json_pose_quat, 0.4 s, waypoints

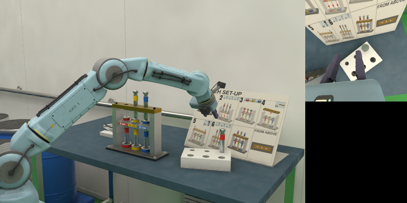R 736 -337 199, 68 -5 -73, -9 -100 -1, 38. Base. Camera -463 -901 497, 80 58 -18, 59 -81 0
{"arm": {"position": [0.736, -0.337, 0.199], "rotation": [0.011, 0.929, -0.042, 0.366], "gripper": 0.038}, "base": [0.000, 0.000, 0.000]}

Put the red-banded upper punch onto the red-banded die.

{"arm": {"position": [0.739, -0.377, 0.184], "rotation": [0.019, 0.923, -0.062, 0.380]}}
